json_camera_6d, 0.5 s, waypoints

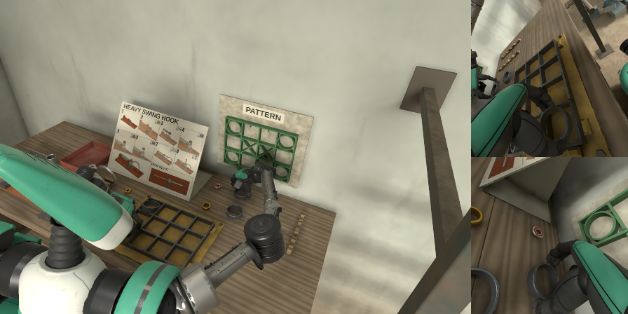R 26 138 1249, -1 74 67, -58 -55 59, 68, tips 15 6 124, 24 89 126, 6 88 125, -9 40 65, -21 39 59. L -367 232 1021, -8 72 69, -98 -18 7, 55, tips 16 -9 124, 24 -79 125, 6 -80 125, -10 -43 56, -22 -42 51. Base. Camera 851, 6 -82 -57
{"right": {"position": [0.026, 0.138, 1.249], "rotation": [-0.812, 0.387, -0.438, -0.584, -0.552, 0.595], "gripper": 0.068, "thumb": [0.015, 0.006, 0.124], "index": [0.024, 0.089, 0.126], "middle": [0.006, 0.088, 0.125], "ring": [-0.009, 0.040, 0.065], "little": [-0.021, 0.039, 0.059]}, "left": {"position": [-0.367, 0.232, 1.021], "rotation": [-0.171, 0.672, -0.721, -0.982, -0.176, 0.069], "gripper": 0.055, "thumb": [0.016, -0.009, 0.124], "index": [0.024, -0.079, 0.125], "middle": [0.006, -0.080, 0.125], "ring": [-0.010, -0.043, 0.056], "little": [-0.022, -0.042, 0.051]}, "base": [0.000, 0.000, 0.000]}

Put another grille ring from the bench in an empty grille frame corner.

{"right": {"position": [0.026, 0.143, 1.254], "rotation": [-0.812, 0.388, -0.436, -0.584, -0.553, 0.594], "gripper": 0.060, "thumb": [0.015, 0.007, 0.124], "index": [0.024, 0.080, 0.126], "middle": [0.007, 0.084, 0.125], "ring": [-0.009, 0.040, 0.066], "little": [-0.021, 0.039, 0.059]}, "left": {"position": [-0.369, 0.238, 1.021], "rotation": [-0.164, 0.664, -0.729, -0.986, -0.133, 0.100], "gripper": 0.040, "thumb": [0.018, -0.039, 0.119], "index": [0.022, -0.063, 0.123], "middle": [0.006, -0.065, 0.122], "ring": [-0.010, -0.044, 0.055], "little": [-0.022, -0.042, 0.051]}, "base": [0.000, 0.000, 0.000]}
